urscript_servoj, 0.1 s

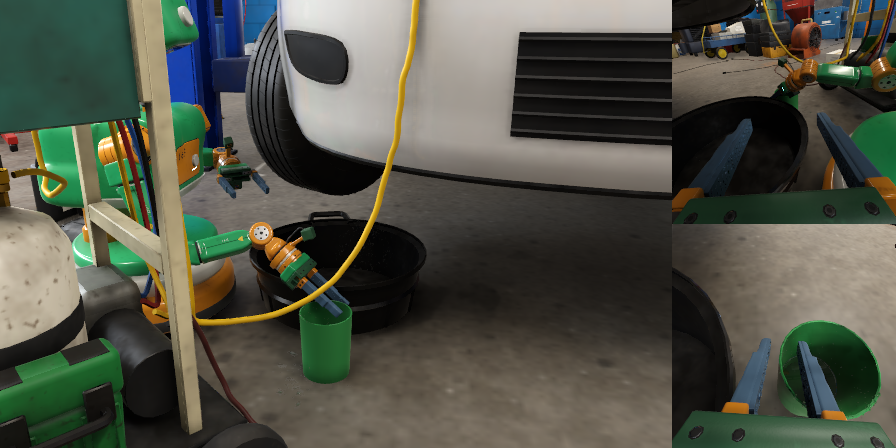R joints 18 11 -27 88 -18 -59 -136, 520 -167 130, 78 -17 -60, -19 -98 2, 32. L joints -65 20 42 140 126 -59 92, 230 138 283, 61 -77 -18, -79 -62 1, 80. Torso joints 96. Camera 704 -1255 720, -16 93 -34, 99 17 0
servoj([0.3185, 0.1874, -0.4693, 1.5349, -0.3135, -1.0211, -2.3682]) # right
rq_move(153) # right
servoj([-1.1415, 0.3523, 0.7248, 2.4471, 2.1973, -1.0341, 1.6004]) # left
rq_move(0) # left
set_torso([0.096])

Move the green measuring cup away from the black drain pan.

servoj([0.3148, 0.1812, -0.4748, 1.4899, -0.3295, -0.9799, -2.3453]) # right
servoj([-1.1406, 0.3522, 0.7235, 2.4457, 2.1973, -1.0346, 1.5991]) # left
